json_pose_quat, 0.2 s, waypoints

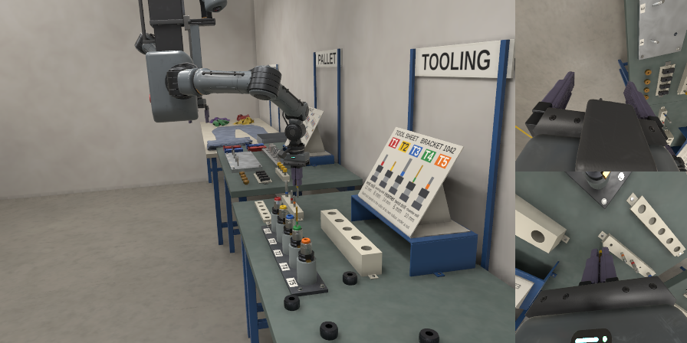R 454 -251 988, 0 0 -100, -75 66 0, 7. L 100 581 1164, 0 0 -100, 91 -41 0, 94. Base. Camera 60 -1796 1446, 15 96 -25, 98 -16 -5
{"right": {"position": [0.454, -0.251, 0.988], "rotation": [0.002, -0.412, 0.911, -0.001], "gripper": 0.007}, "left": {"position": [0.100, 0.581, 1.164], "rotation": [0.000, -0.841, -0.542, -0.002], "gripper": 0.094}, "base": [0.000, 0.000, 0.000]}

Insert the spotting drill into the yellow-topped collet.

{"right": {"position": [0.444, -0.297, 1.006], "rotation": [0.000, -0.412, 0.911, -0.001], "gripper": 0.000}, "left": {"rotation": [0.001, -0.841, -0.542, -0.002]}}
